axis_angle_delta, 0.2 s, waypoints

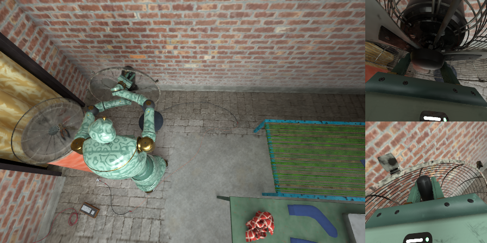R 671 -67 1287, 89 -44 -10, -44 -80 -41, 26. L 644 70 1024, 73 35 -59, 6 -89 -45, 72. Base. Camera -260 -539 2359, 40 3 -91, -1 -100 -4

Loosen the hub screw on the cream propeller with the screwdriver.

right position: 0.2 0.0 0.0; rotation: 0.85 0.45 0.27 0.7; gripper: 0.0
left position: 0.0 -0.1 0.0; rotation: -0.49 -0.65 -0.59 0.3; gripper: 6.4
base: 0.0 0.0 0.0
